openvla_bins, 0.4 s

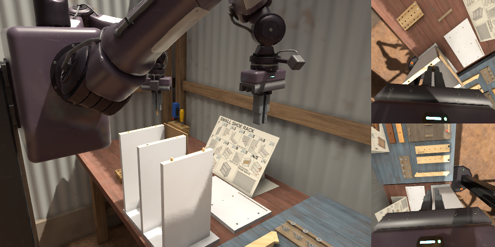R 184 -12 682, 0 95 31, -81 18 -56, 7. L -112 -63 1097, 0 95 31, 99 5 -13, 6. Base. Camera 711, 1 -95 -31

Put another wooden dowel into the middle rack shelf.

129 128 128 128 128 128 20 166 142 66 130 214 157 0 128 128 128
